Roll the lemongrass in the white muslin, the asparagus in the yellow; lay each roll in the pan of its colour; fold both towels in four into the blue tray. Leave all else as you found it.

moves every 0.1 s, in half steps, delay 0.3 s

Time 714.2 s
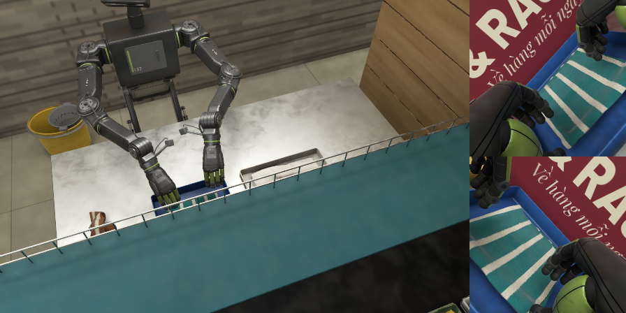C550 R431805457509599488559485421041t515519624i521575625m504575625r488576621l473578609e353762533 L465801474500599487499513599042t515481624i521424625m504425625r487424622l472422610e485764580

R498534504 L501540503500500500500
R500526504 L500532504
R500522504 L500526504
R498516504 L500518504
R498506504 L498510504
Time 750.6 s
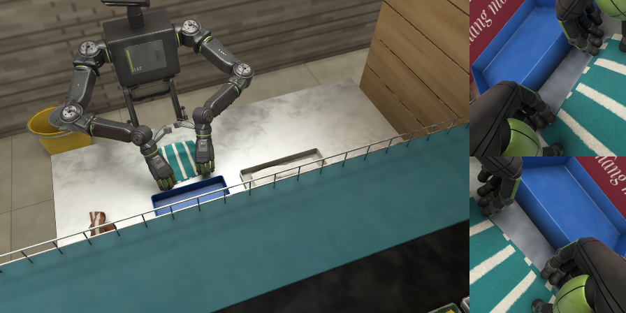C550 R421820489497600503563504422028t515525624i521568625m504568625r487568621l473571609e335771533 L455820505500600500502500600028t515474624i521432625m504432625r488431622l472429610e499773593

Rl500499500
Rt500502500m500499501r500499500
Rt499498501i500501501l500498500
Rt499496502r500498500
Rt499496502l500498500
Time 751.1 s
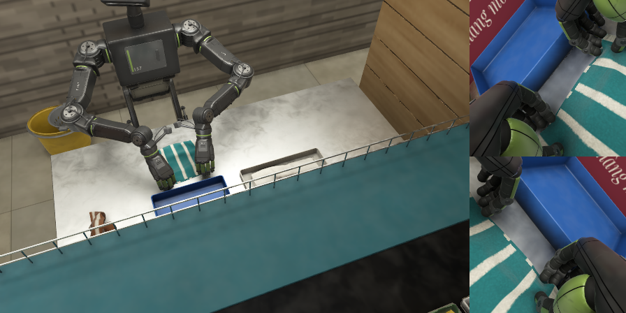C550 R421820489497600504563505422014t516536622i521564624m504565624r487564621l473566609e335771533 L455820505500600501502499600028t515474625i521432625m504432625r488431622l472429610e499773593

Rr500498500
Rt499497501m500500501l500498500
Rt499496501r500498500
Lt500499500i500502500m500502500r500503500l500502500
R496508503r500500501l499500500 Lt500494499r500506500l500506500
Rt500496501m500502501r500504501l499503500 Lt501486497i500506499m500503499
Rt500495501i501502501r500506500l500506500 Lt502480494i500509497m500505498r500504500
Rt500497501i501500501m500500501r500503500l500503500 Lr500503500l500502500
Rt500501500i500501500r500497500l500497500 Lt501488495i499507498m500505499l500502500
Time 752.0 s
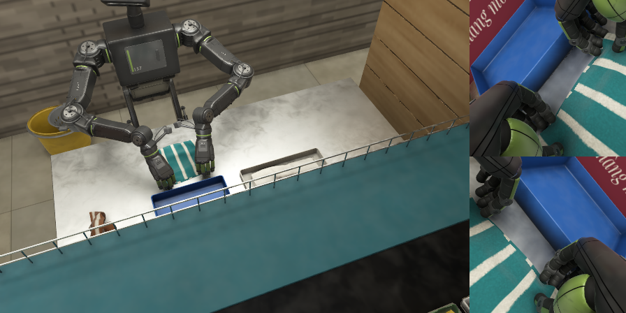C550 R422820489497600504563505422016t515533623i520564625m504563625r487560622l472562609e335771533 L455820505500600501502499600023t515471624i521434625m504433625r488435622l472433610e499773593

Rt500507498i500498499m500498499r500495500 L500504504t500495499m500503500r500502500
Rt501510498i500496499m500498499l500496500 L500506504t500498500i500503500r500502500l500502500
Rt501508498i500497499 Lt500501501i500502500r500502500l500503500
R496508503 L501508503t500504502i500501501m500500501r500503500
Rm500499500r500499500 Lt499505502i500500501l500502500
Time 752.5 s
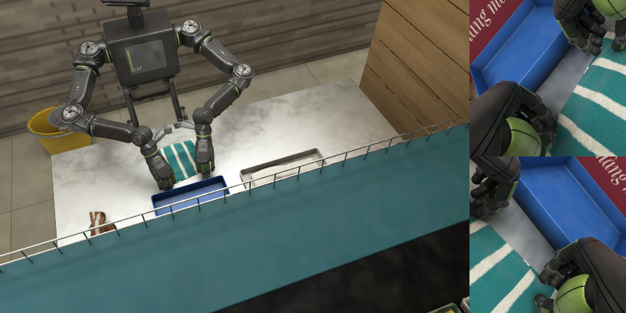C550 R422820489498600504563505422015t515533623i521563624m504562625r487561622l472563609e335771533 L455821505500600500502500600000t517453619i520443623m504440623r488439622l472437610e499774593

Rt500508497i500495499m500497499 Ll500502500
R496508503t501515494i499491498m500496499 L502510505r500501500
Rt502518492i499489497m500495498 Lt501494498i500503499m500502499
R495508502t502517492i499490496m500495498r500499500l500499500 Lt502486494i500507498m500505498
R495510502t502517492i500489496m501494498r500498500l500498500 Lt502482492i500509497m500506498r500501500
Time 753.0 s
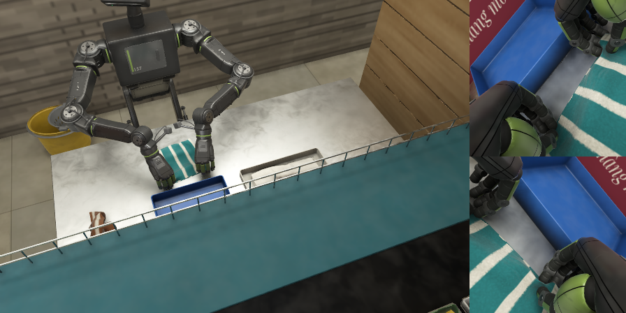C550 R422821489498600504563505422000t516544620i521559623m504559623r487559622l472561609e335771533 L455821505500600500502500600001t516458621i521444623m504440624r488443622l472441610e499774594

Lt502484492i499510496l500501500
Rt502517492i500488496l500498500 Lt503485493i499511496m500503499r500502500
Rm500493498r500499500 Lt503485493l500502500
R500498500500500500500i499487496 L500498500500500500500t500508505i500499502m500500502r500506500l500506500
Rr500499500l500499500 Lt500507505m500500503l500506500
Rt502518491r500499500 Li500501501m500502502r500506500l501507499
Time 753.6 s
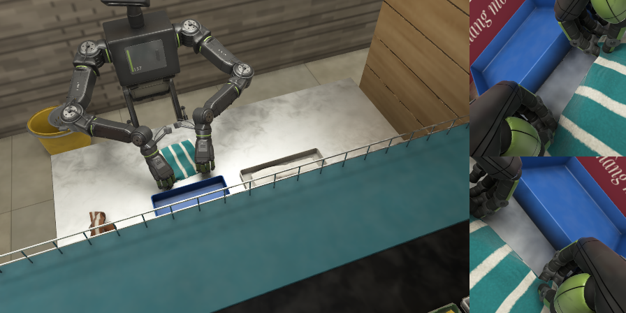C550 R422820489498600504563504422000t517546620i521559624m505558624r487557622l472559609e335771533 L455821505500600500502500600000t515451619i521444623m504445623r488444622l472442610e499774594

R498500504t502519491i499487495m500493497r500498500l500498500 Lt500500502i500503501m500504501r500504500
Lt500498501i500504500m500505500
Ri499486495 Li500506500m500506500
Rt502519490 Lt500497500i500507499m500506499
Rm501492497 Li500508498
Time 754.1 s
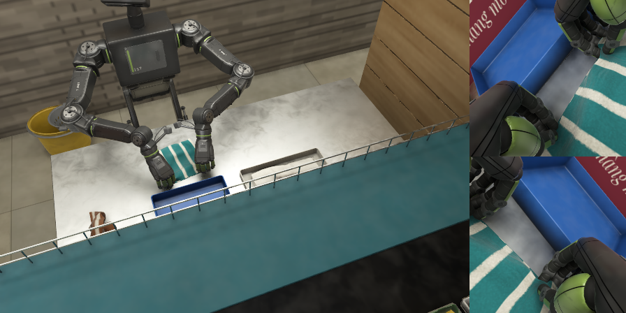C550 R422820489498600504563504422000t517545621i521559624m504557624r487555622l472557609e335771533 L455820505500600499503501600000t515456624i521445626m504447626r487452622l472450609e499774594

Rt502520490 Lt501487495i499510496m501506497
Lt503475490i498516494m501508496
Ri499485495r500499500l500499500 Lt505466483i497520491m502510494
hold
Ri499485494
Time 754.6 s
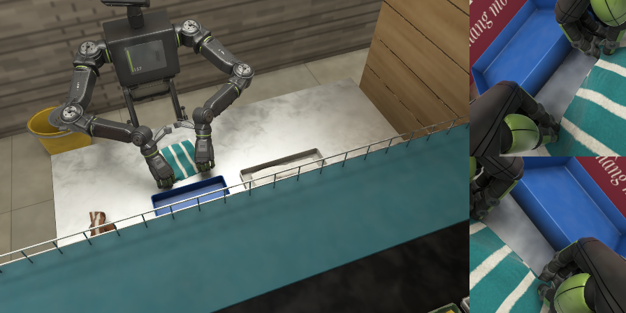C550 R422820489498600504563504422000t517545621i521559625m504557625r487554622l472556609e335771533 L455820505500600499503501600000t514455625i522449626m503452626r487453622l473451609e499774594

Rt502521490i499485494m500492497r500499500 Lm503508496
Rt502520490 Lt505472486i496518492
R499500502t500512495i499489496m501495498r500502500l500502500 Lt503484492i497511495m500502497r500497500l499496501
R497498501t499496501i499498499m501502500r500507500l500506500 L498498504t500500498i498504498m497497499r500494500l500494500
R499496502498500499500t498487503i500503501m500505501r500508500 L498496504t499516501i498494499m498486501r500487500l499488501
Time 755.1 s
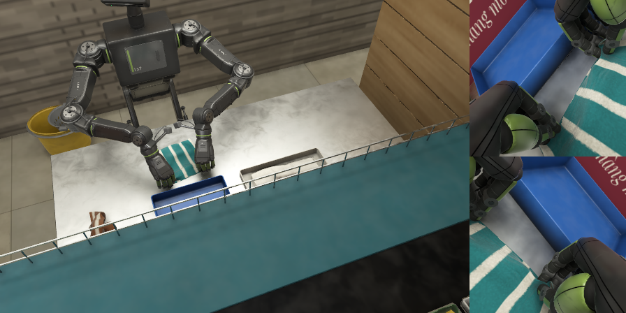C550 R422820489498600504563504422000t517545621i521558625m504557625r487553622l472555609e335771533 L455820505500600499503501600000t514450624i523449626m504453625r487453622l473451609e499774594

R498492504496500498500t498482503i500507500m500509500r500509500l499509500 L501494503t501510501i499496500m500492501r500494500l500495500
R498490504t498483502r500507500l500507500 L500490504t501517502i499488499m500484503r500492499l500493500
R495488504498502499500t499486501i500506500m500506500r500507500l500508500 L499488506t500508500i499491499m500494500r500495500l501495500
R495488509t500495500 L497488510t500510500i499490500m500491500r500491500l500493500
R493488510t501498500i500504500m500504500r500505500l500505500 L495488513t500506500i500495500m500495499l500493500
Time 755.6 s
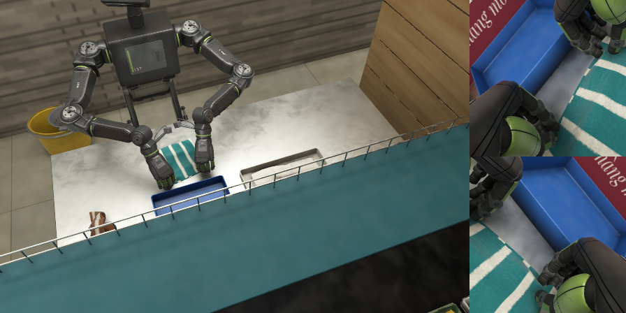C550 R422820489498600503563503422012t515534624i521561625m504561625r487561622l472562609e334771533 L455820505500600500502500600000t515460624i522446626m504444625r487443622l472441610e499773594

R492486511t501501500r500503500 L497486514t500507500i500494500m500493500r500493500l500492500
R494488511t500499500i500503500m500503500r500503500l500503500 L497488514t500506500i500495500m500495500r500494500l500493500
R495490509 L498492512m500496500
R496494507 L498494508501500498500
hold
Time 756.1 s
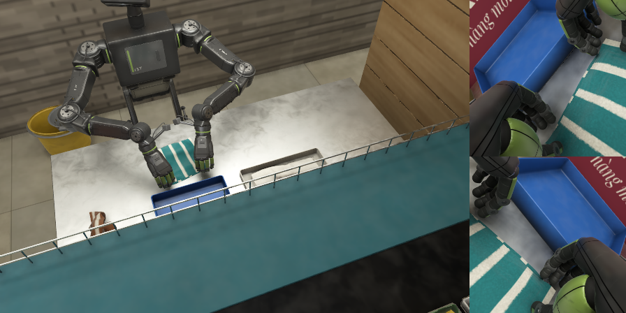C550 R420817491499600502562502422031t515523625i521569625m504569625r487570622l472572609e332770533 L454817507500600500503500600026t515473624i521433625m504433625r487433622l472431610e500772595

hold
hold
R499498502500498500500 L498500504502498501500
R501500503500496500500 L498500504502496501500
R501504503499492502500 L498502504502492501500
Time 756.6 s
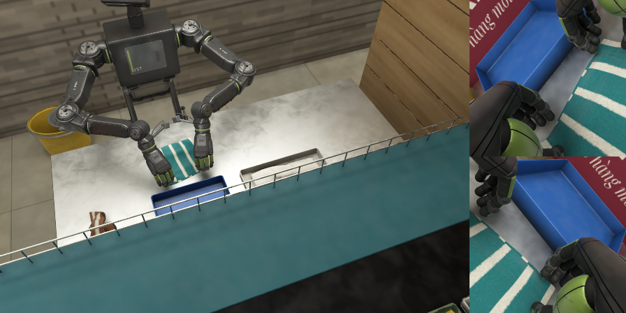C550 R420816492499600502562502422034t515522625i521571625m504571625r487572622l472573609e331769533 L454816509501600500502500600034t515477624i521429625m504429625r487428622l472427609e501772595

R504506502499490502500 L497504505502490501500
R504504502500490500500 L495506506503490499500
R501504503500492500500 L497506505503492499500
R501504503500494500500 L498504504502494501500
R501502503500494500500 L498502504502494501500
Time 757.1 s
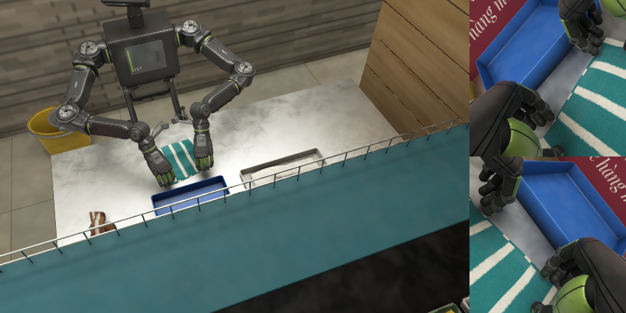C550 R420817492498600502567503426034t515522625i521571625m504571625r487572622l472573609e331769533 L454817510500600502496498600034t515477624i521429625m504429625r487428622l472427610e500772595

hold
hold
hold
R499500502 L499500502
R499504502 L499502502
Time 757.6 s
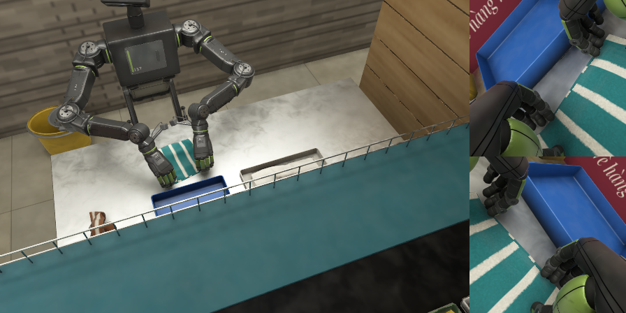C550 R421818492498600502571503429034t515522625i521571625m504571625r487572622l472573609e331770533 L453819510499600504491496600034t515477624i521429625m504429625r487428622l472427609e499773594

R499506502 L498506504
R499506502 L499506502
R499506502 L499506502
R499508502t500501500 L501506503
R499508502 L501508503
R499510502
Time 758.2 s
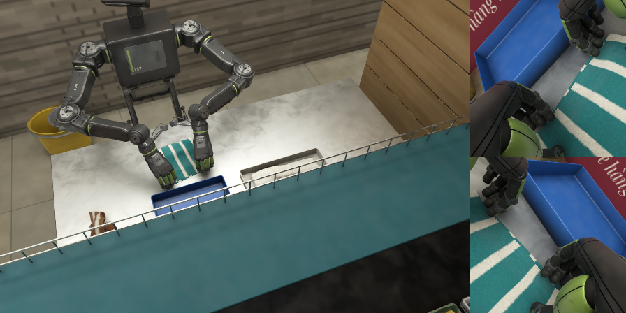C550 R421820492498600502570503429034t515522625i521571625m504571625r487572622l472573609e332771533 L453820510499600504492496600034t515478624i521430625m504429625r487428622l472427609e499773594

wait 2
L499508502
Li501499501
R499508502m500501500
Rt501502499i499501500
Lt501499500
Ri500501501 Li500497500
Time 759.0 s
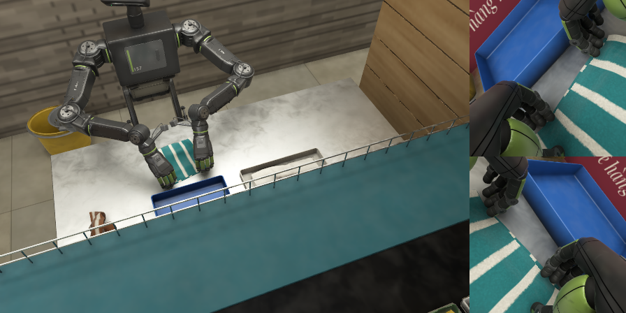C550 R421820492498600502570503429034t515522625i521570625m504571625r487572622l472573609e332771533 L453820510499600503491497600034t515478624i521430625m504429625r487428622l472427610e499774594

Rr500496500l500497500
Rt501505500i500499500m500499500r500495500l500495500
Rt501509499i500496499m500497499r500495500l500495500
Rt501516497i500493498m500495499 Lt500495499i500501500m500501500r500506500l500505500
R498508504t502520494i500489497m500493498r500498500l500498500 Lt501485497i500506499m500504499
R498508504500500500500t502522492i500488497m500492498r500498500l500497500 Lt502476493i499512497m500507498
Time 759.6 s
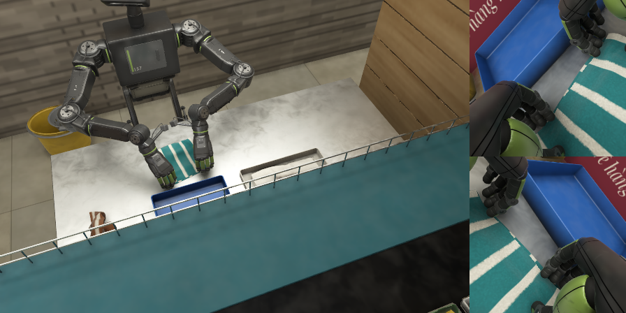C550 R421820492498600501570502429032t515524624i521570625m504571625r487568622l472571609e332771533 L453820510499600503491497600034t515478624i521430625m504429625r487428622l472427609e499774594

R496508503t501514495r500497500l500497500 L500508504t503473490i499515496m500508497r500502500l501502500
R496508503t500503500i500495499m500497500r500496500l500496500 Lt502482493m500507498r500503500l500503500
Rt499498502i500498500m500499501r500496500l500496500 L502506505t500495499i500506499m500504500r500504500l500504500
Rt499495503i500499501r500497500 Lt499501502i500504500m500501501r500504500l500504500
R496510503t499493503i500500501r500497500l500497500 L503508504t499505503i500502501r500503500l500504500
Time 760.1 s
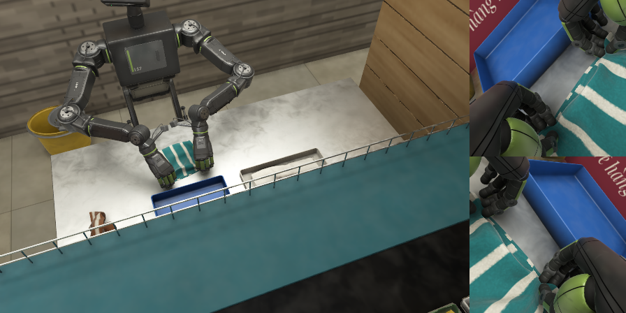C550 R421820492499600501571502429002t517545619i521560623m504563623r487564622l472566609e332771533 L453821510499600503492497600003t517455618i520440623m504436623r487434622l472432610e499774594

Rt499493502 L503510504t499506503r500503500l500504500
R495512502t499494502i500501501m500500501r500498500l500498500 Lt499507503i500500501m500501501r500503500
Rt499494502i500502501r500499500l500499500 L502512505t499506503m500500501r500501500l500501500
Rt499493502i500504501m500501500r500503500l500503500 Lt499507502i500497501m500499501r500498500l500497500
Rt499491503i500504502m500501501r500505500l500506500 Lt499508502i500497501r500496500l500496500
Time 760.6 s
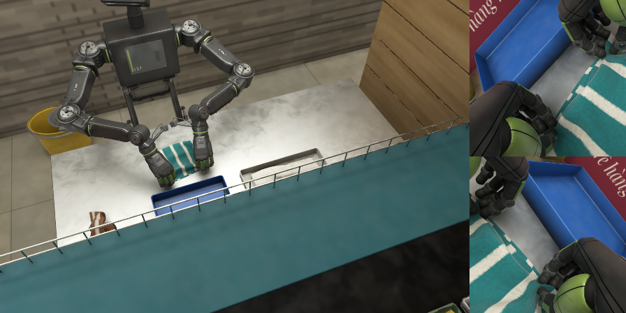C550 R421820492499600501571501429005t517540621i521559624m504562624r487559622l472561609e332771533 L453820510499600503492497600003t516457620i521441624m504438624r487440622l472438610e499774594

Rt498490503i500505502m500501501l500505500 Ll500496500
Rt499498501i500502501r500497500l500497500 L502510505t500501501r500503500l500503500
Rt501511497i500496499m500496499r500495500 Lt501492498i500502500m500502499
Rt502519493i499491497m500494498l500495500 Lt501483494i500506498m500505498
R496512503t501516494 Lt501483493i500508497m500505498
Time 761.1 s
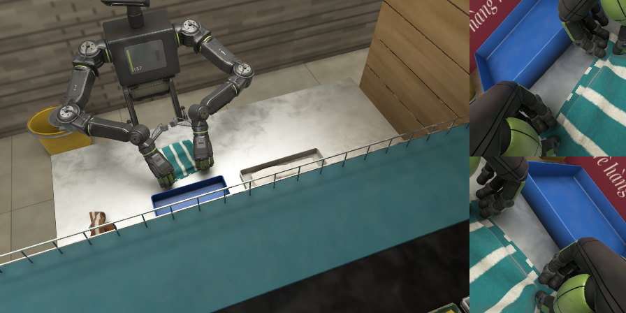C550 R421820492499600501571501429010t516536623i521560625m504562625r487562622l473565609e332771533 L453820510499600502492498600011t515465623i521440624m504438625r487438622l472436610e499774594

Rt501517493i499490497m500494498r500498500l500498500 Lt502482492i499511496m500506498r500501500l501501500
Lt502482491
Rt502519491i500488496m501494498l500498500 Li499512496m500506498
R495512502t502521490i500487495m501493497r500498500 Lt502483492m501507498r500501500l500501500
Ri499486495l500498500 Li499513496
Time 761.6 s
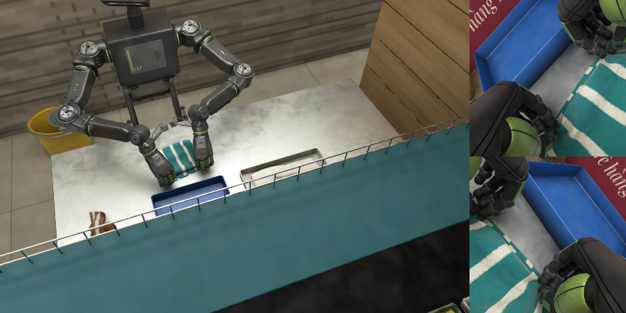C550 R421820492499600501571502429000t516543621i521558624m504558624r487557622l472559610e332771533 L453820510499600503492497600000t516455620i521441624m504440624r487442622l472440610e499774594

Rt502521489 Lt503482491i499514495r500502500l500502500
Rt502522489m500493497r500499500 L503512504m500508497
Rr500499500l500499500 L503512504i500515495
Ri499485494m500492497 Lr500501500
Rr500499500 Lt503481491l500501500
Lm500508496r500501500
Lt502480490i498515494r500501500
L500512504r500501500l500501500
Lm501508497
R495510502 L502508505501500498500
R494506503499502502500 L502506505
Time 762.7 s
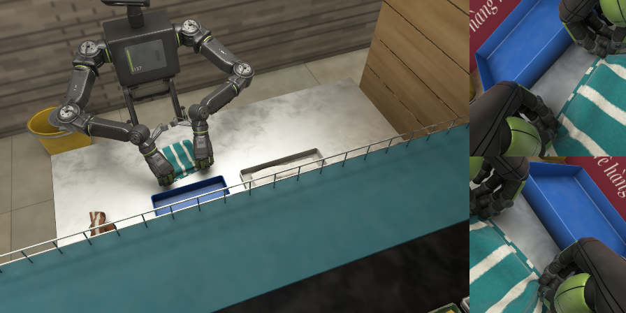C550 R421820492499600501571501429000t516544622i520558625m503557625r487553622l473555610e332771533 L453820510499600502492498600000t517454621i522442625m504441625r487446622l473444610e499774594

R493500505 L500498509499500497500
R491492509 L498492512
R489484512498500499500t503522489l500499500 L496484516496500498500m500509496
R489478517i501484494 L493478519i500516494r500501500
R489476521496500498500t503522489 L490476520496500500500l500501500
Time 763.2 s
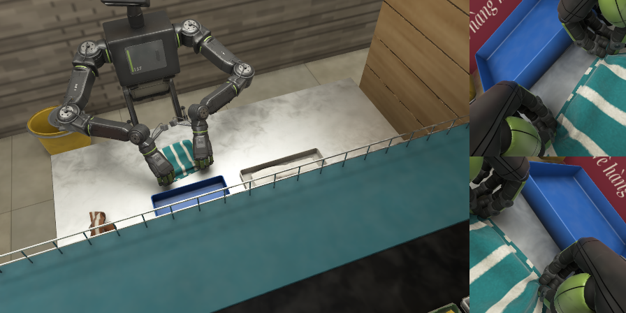C550 R421820493499600501570501429000t516544622i519558625m503556625r487553622l473555610e331771533 L453820510500600502492498600000t516452620i521442625m504441625r487446622l473444610e499774594

R489476521t503522489r500499500 L490476520t502486493
R490476520499500497500i498484494m501493497 L490476520
R490476520499500497500 L490478520498500499500
R491482518r500499500l500499500 L491482518t503485493r500501500l500501500
R495486513498500499500 L493486514t503485492m501508497
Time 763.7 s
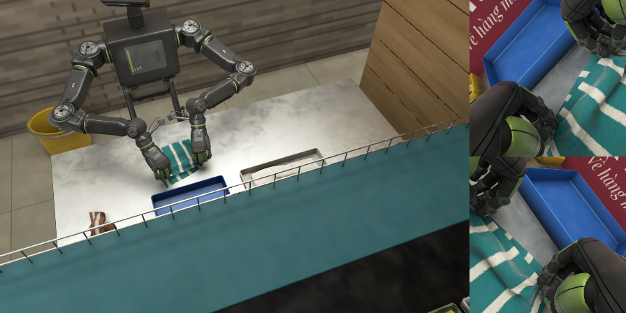C550 R418815497500600499570499429000t516546621i522557625m503555624r487553622l473554610e326769534 L451815515500600499492501600000t516448619i523444625m503444625r487447622l472445610e502772596

R496492507i499485494 L496492507i497515494
Lr500501500
Rm501492497 Lt503485492m501508496l500501500
Li499517493
Rt503518491
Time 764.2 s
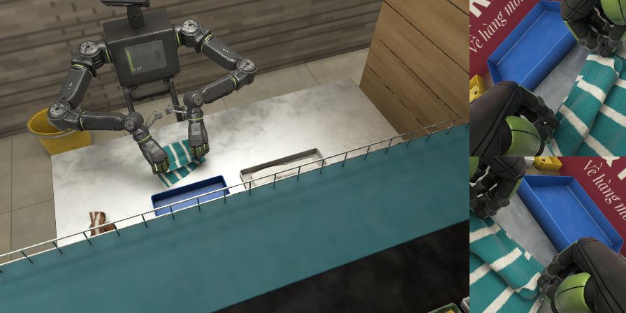C550 R417811500502600498570497429000t516549620i521555625m504556624r487551622l473553610e323768534 L449811518501600498492502600000t516447619i522443625m503444625r487448622l472446610e503771597

R502502501 L501500498
R504506497t503519490l500499500 L503504495
R506512492502500501500r500499500 L508512489
R508516489i499484493m501491496 L511516483
R510520489502500501500 L513518480502498501500
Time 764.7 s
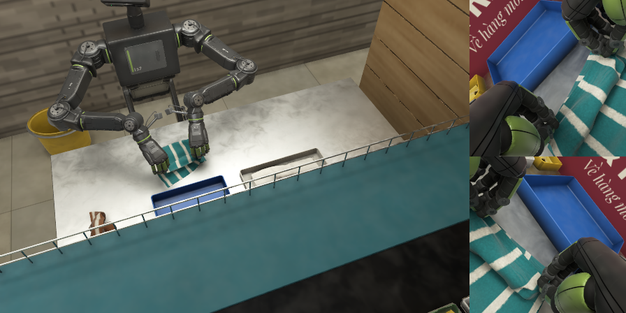C550 R417812500501600498570497429000t516549621i521555625m504556625r487551622l473553610e323768534 L449812517501600498492502600000t516447619i523444625m503444625r487449622l472447610e503771597

R507518490502500501500 L510516480
R506514492502500501500 L510514485
R505508494 L507508490
R503504499 L502502496
R499500502 L500500500
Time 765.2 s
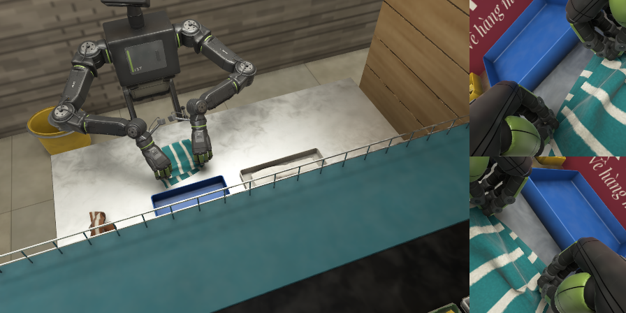C550 R419817497500600500570500429000t516549621i521555625m504556625r487550622l473552610e327770534 L452816512500600499491501600000t516447619i523444625m503444625r487449622l472447610e501772596

hold
hold
R500498500
R500498500501500503500t502512494i500489495m500494497r500502500l500502500
R503498499t500497500i500498498m500501499r500508500l499507500
R504496497t499485503i500505500m500505500r500511500l500507500
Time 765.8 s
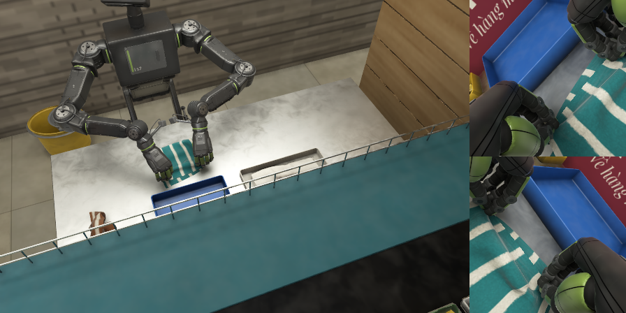C550 R420818496500600500570500429000t516549621i521555625m504556625r487550622l473552610e328770534 L453817511500600499491501600000t516447619i523444625m503444625r487449622l472447610e501773595

Rt499479504i500509500m500510500r501507499l500509500
R501494498t500482504i500508501m500508501r500507500
R504494497502500501500t500488501i500508500m500508500r500509500l500507500
R505492496i500505500l500508500
R505490496t500494500i500506500m500506500r500508500l500509500
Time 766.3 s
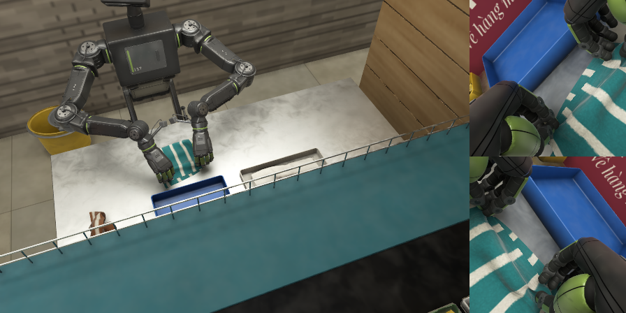C550 R420818495499600500570501429019t515530624i521564625m504564625r488561621l473563610e329770533 L453817511500600499491501600000t516447619i523444625m503444625r487449622l472447610e501773595

R505490496501498503500i500505500l500507500
R504492497t500496500i500504500m500504500r500504500l500505500
R503494499m500502500
hold
hold
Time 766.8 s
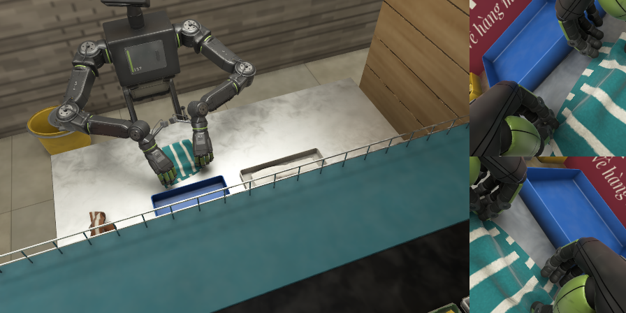C550 R422816494498600502571503429035t515522625i521571625m504572625r488572621l473574610e331769533 L453817511500600499491501600000t516447619i523444625m503444625r487449622l472447610e501773595

hold
R498504499500502500500
R496510498
R498512499 L499498502
R498512499501500498500
hold
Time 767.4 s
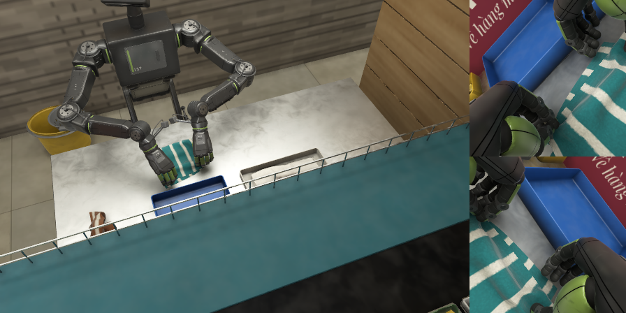C550 R422816493497600502570503429038t515521624i521573625m504573625r488573621l473575610e332769533 L453817511500600499491501600000t516447619i523444625m503444625r487449622l472447610e501773595

hold
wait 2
R499498502
R499502502
R499504502
R498506504
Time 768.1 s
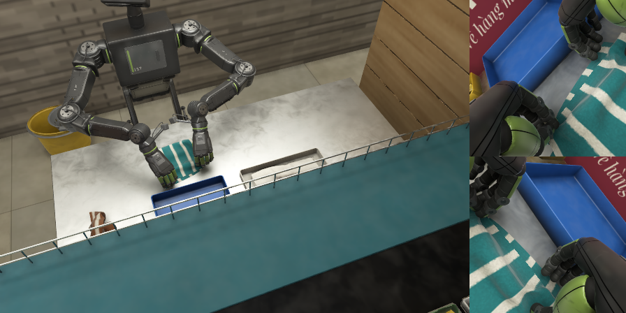C550 R422819493498600503570503429038t515521624i521573625m504573625r488573621l473576610e332770533 L453817511500600499491501600000t516447619i523444625m503444625r487449622l472447610e501773595

R498506504
R499508502
R499508502
hold
R498510504
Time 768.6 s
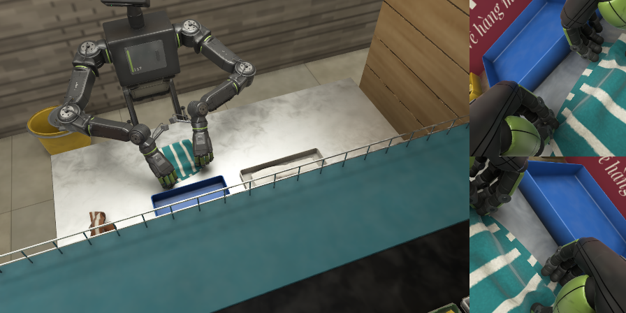C550 R422820493498600502570503429037t515521624i521573625m504573625r488573621l473576610e332770533 L453817511500600499491501600000t516447619i523444625m503444625r487449622l472447610e501773595

hold
hold
R496508503
hold
Ri500500501m501500501
Rt500500501
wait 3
Ri499501499m499501500
R499510502502500501500
R499510502503500504500
R499508502503500504500
R496508503503500504500i501500500
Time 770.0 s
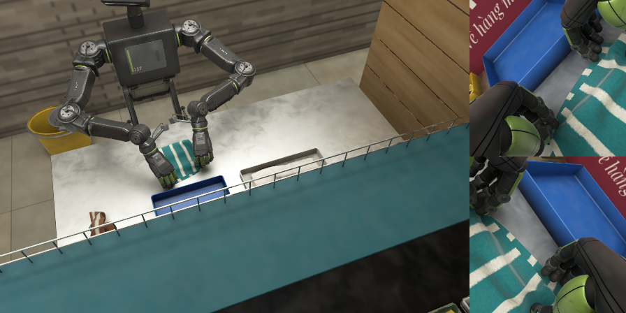C550 R422820493498600502570503429037t515521625i521573626m504573626r488573621l473576610e332771533 L453817511500600499491501600000t516447619i523444625m503444625r487449622l472447610e501773595

R496508503503500504500t501500500
Ri501500501
Rm500502501
Rt501499499
hold
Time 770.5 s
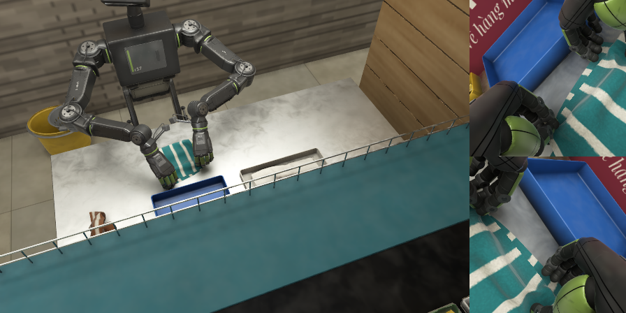C550 R422820493496600505570506429037t515521625i521573625m504572625r488573621l473576610e334770533 L453817511500600499491501600000t516447619i523444625m503444625r487449622l472447610e501773595

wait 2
Rt499501500i500501500
R496510503502500501500
R496510503500500500500
hold
R495510504t500499500m500501500r500497500l500497500
Rt501510498i500495499m500498499r500494500l500494500
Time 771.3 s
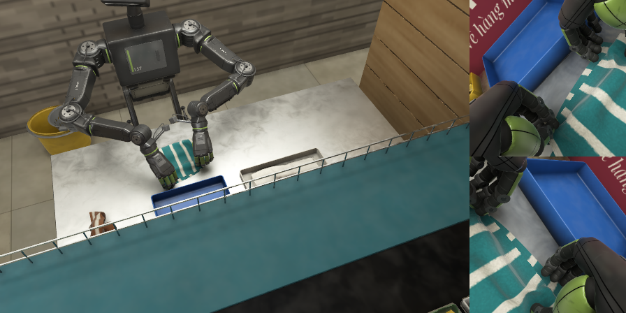C550 R422820492496600504570506429037t515520624i521572625m504573625r488573621l473576610e334770533 L453817511500600499491501600000t516447619i523444625m503444625r487449622l472447610e501773595

R495510506t502521496i500489498m500494499
R492510507t503529491i499484496m500492498
R492508507t502523492i499487497m500492499r500497500l500497500
R492506507t501515494i500490497m500493499r500495500l500495500
R494506508t501510497i500491498m500495500r500494500l500494500
